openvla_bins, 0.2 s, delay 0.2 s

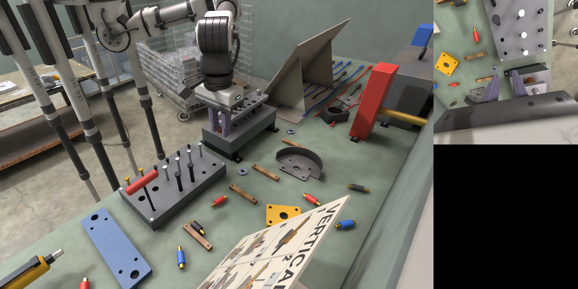R 10 -39 612, 6 78 63, -73 -40 56, 27. Base. Camera 1343, -5 -78 -62

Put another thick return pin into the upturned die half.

106 147 116 128 128 128 62 128 128 128
